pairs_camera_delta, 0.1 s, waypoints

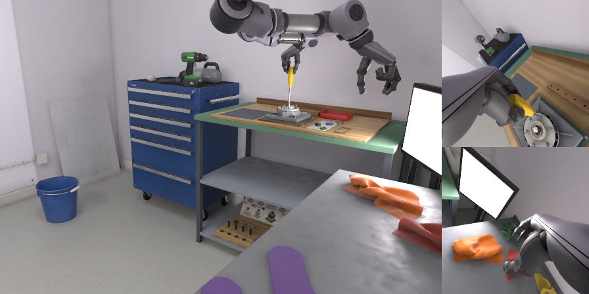R 443 -165 1005, -1 96 29, 100 2 -2, 53, tips 15 13 124, 24 81 125, 5 81 126, -11 40 66, -27 38 59. L 368 -398 1829, 2 95 30, 61 23 -76, 21, tips 15 -25 124, 22 -61 125, 5 -62 124, -12 -43 55, -28 -40 51. Base. Camera 1243, 1 -96 -29

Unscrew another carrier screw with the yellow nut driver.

R: position x=-1 y=+0 z=+0 rotation rx=+0.2 ry=-0.1 rz=+0.1 grip=+1 thumb thumb_x=+1 thumb_y=-1 thumb_z=+0 index index_x=+0 index_y=+0 index_z=+0 middle middle_x=+0 middle_y=+0 middle_z=+0 ring ring_x=+0 ring_y=+0 ring_z=+0 little little_x=+0 little_y=+0 little_z=-1 | L: position x=-1 y=-2 z=+0 rotation rx=+0.1 ry=+3.5 rz=+1.5 grip=-14 thumb thumb_x=+5 thumb_y=-38 thumb_z=-16 index index_x=-2 index_y=+20 index_z=-9 middle middle_x=+0 middle_y=+21 middle_z=-12 ring ring_x=+0 ring_y=+0 ring_z=+0 little little_x=+0 little_y=+0 little_z=+0 | base forward=+0 left=+0 turn_left=+0.0
